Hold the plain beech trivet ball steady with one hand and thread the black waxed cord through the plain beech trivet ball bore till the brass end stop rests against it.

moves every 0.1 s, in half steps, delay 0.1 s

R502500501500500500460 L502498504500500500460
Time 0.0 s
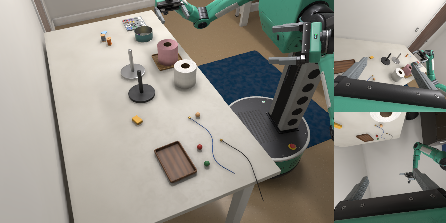C546 R503649538534528410593503536110e542693628 L571614430410525536528469591110e649688404

R506508492503496507460 L503512495507494497460
R513522477509492516460 L503534481517484492460
R516530465513490521460 L506548470524476490460
R517530463512488522473 L507550468525474488472
R516530465512488522500 L506550470525474488500
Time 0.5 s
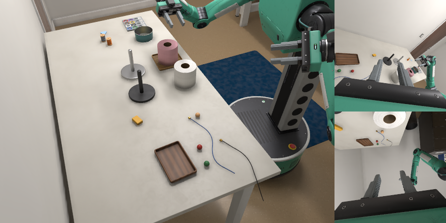C546 R506655531536539415589512544042e541691625 L572623425407527527512453587030e652696409

R516532465512488522500 L506550470525476488500
R515532464513488523500 L506550470526476486500
R515532464513488523500 L505550467526476486500
R515532464512490522500 L506548466525474488500
R515532464512490522500 L508548467525474488500
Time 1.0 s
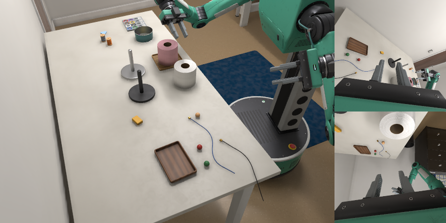C546 R509664521535556425580524555042e538688620 L572637415406533513487433573030e657705417

R515530464512488522500 L508548467525474488500
R514530466512488522500e492490468 L506550466525476488500
R514530466513490523500 L506550466525476488500
R515532464512488525500 L508550467525474488500
R514530466512488522500 L509548465525474488500
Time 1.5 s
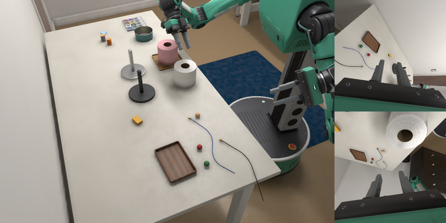C546 R513672511529571436567533567042e536685613 L574650406409541500464421549030e662710424

R514530466512490522500 L509548465525474488500
R514530466513490523500 L506550466525476488500
R514530466513488523500 L508550467525476488500
R512530465512488522500 L508550467525474488500
R512530465512488522500 L508550467525474488500
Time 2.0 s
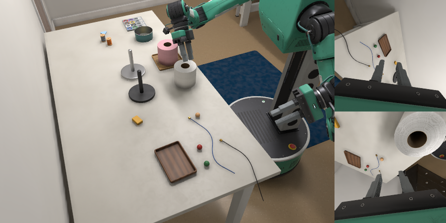C546 R516681501520583448551537577042e534680605 L575664396415552491447417519030e665713428

R514530466512488522500 L508550467525476488500
R513528463510488524500e500490461 L510552468525476488500
R512528465510490524500e501490460 L508552470527474489500
R512528465513490523500e501486460 L508552470527474489500
R512528465513488523500 L508552470525474488500
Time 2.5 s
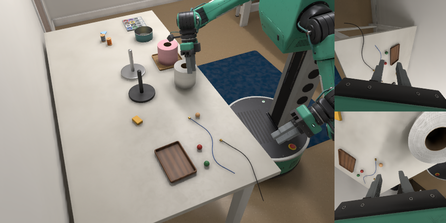C546 R519689491506591459535537586042e534677596 L577678386424564487438423485030e666714430

R512528465512488522500 L507554471525476488500
R512528465512488522500 L509554472525476488500
R512526465512488522500 L508554474525474488500
R512526465512490522500 L508556474525474488500
R512528465512490522500 L507558476525474488500
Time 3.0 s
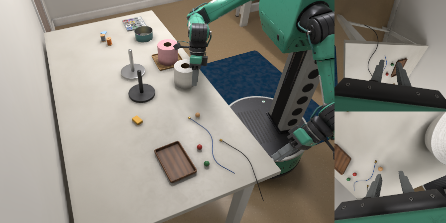C546 R522697481491595470517532593042e534672585 L578694378435575487437438453030e665715431

R512526465512488525500 L508558477525476488500
R510526463512488525500 L507558478525476488500
R513526463512488522500e516492451 L507558478524474490500
R513526463512488522500 L506560480524474490500e504496493
R512526465512488522500 L507562483527476489500e512488489
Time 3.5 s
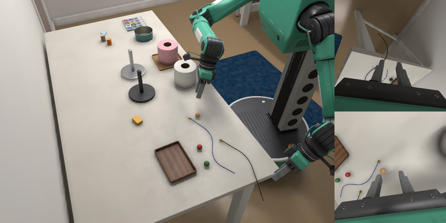C546 R524705470473594479500522597042e537669573 L580710372446584493446459427030e664715431

R510524463512488522500 L507562483527476489500
R510524463512488522500 L506564485525474488500
R512526465512488522500 L506564485525474488500
R511518473508492517500 L505546489517482492500
L504518498507492497500
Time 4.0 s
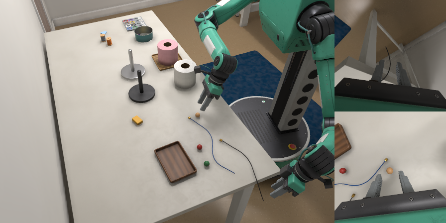C546 R527712460458589485487511599042e542666561 L581727367455589502460483410030e662715430

R502498501 L502500504501498498500
L501496503
R502498501500500500500
R502500501
hold
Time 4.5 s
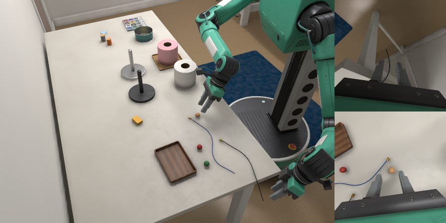C546 R527712460457589485487510599042e543666561 L581727367456590503461484409030e662715430

R502500504 L503496502
hold
R503498502
hold
hold
R494518501500500500491 L477506509503498499488
